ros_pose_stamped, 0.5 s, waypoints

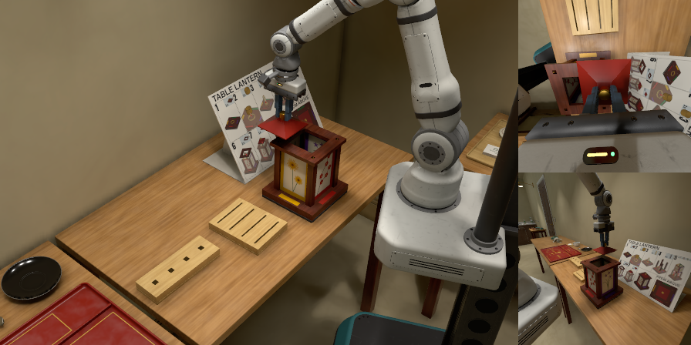R 485 -125 287, 1 0 -100, 93 -36 1, 21. Base. Camera 150 1284 1193, 22 -76 -61, -96 -28 0
pose: {position: {x: 0.4853, y: -0.1255, z: 0.2867}, orientation: {x: 0.824, y: 0.566, z: 0.005, w: 0.002}}
gripper: {position: 0.0208}
base: {forward: 0.0000, left: 0.0000, turn_left: 0.000}

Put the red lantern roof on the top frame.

pose: {position: {x: 0.4103, y: -0.1328, z: 0.2647}, orientation: {x: 0.822, y: 0.569, z: 0.000, w: 0.001}}
gripper: {position: 0.0104}
base: {forward: -0.0002, left: 0.0000, turn_left: 0.001}
